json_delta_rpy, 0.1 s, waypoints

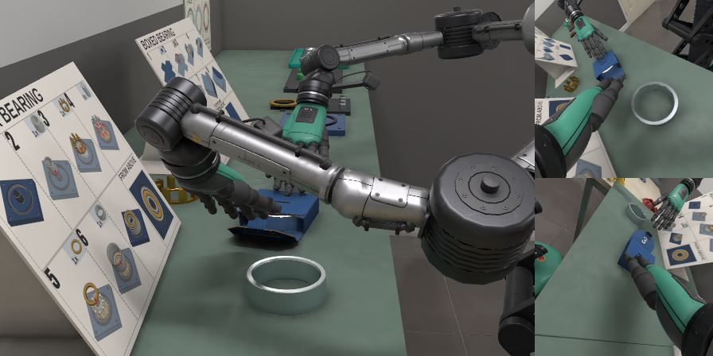R 499 -44 24, 0 -4 -100, -3 100 -4, 29, tips 56 104 74, 27 143 96, 4 152 103, -18 145 97, -40 123 85. L 480 350 58, -10 7 -99, -6 100 8, 30, tips 56 -104 75, 27 -143 97, 4 -154 102, -18 -145 98, -40 -122 85. Base. Camera 161 1061 426, 34 -88 -32, -93 -36 -1

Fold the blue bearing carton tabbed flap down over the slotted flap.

{"right": {"position": {"x": 0.1, "y": -2.0, "z": -8.5}, "rotation": {"roll": -2.6, "pitch": 0.3, "yaw": -0.6}, "grip": 0.16, "thumb": {"thumb_x": -0.1, "thumb_y": -0.2, "thumb_z": -0.3}, "index": {"index_x": -0.1, "index_y": -1.0, "index_z": 1.0}, "middle": {"middle_x": -2.7, "middle_y": -11.2, "middle_z": 11.0}, "ring": {"ring_x": 0.1, "ring_y": -1.0, "ring_z": 0.0}, "little": {"little_x": -0.1, "little_y": 0.1, "little_z": 0.2}}, "left": {"position": {"x": -0.8, "y": 9.0, "z": -31.3}, "rotation": {"roll": -1.1, "pitch": 2.3, "yaw": 0.0}, "grip": 0.32, "thumb": {"thumb_x": 0.9, "thumb_y": -0.4, "thumb_z": 0.1}, "index": {"index_x": -0.1, "index_y": 0.2, "index_z": -0.3}, "middle": {"middle_x": 0.0, "middle_y": 0.0, "middle_z": -0.1}, "ring": {"ring_x": -0.1, "ring_y": -0.4, "ring_z": -0.9}, "little": {"little_x": 0.0, "little_y": -0.1, "little_z": -0.1}}}
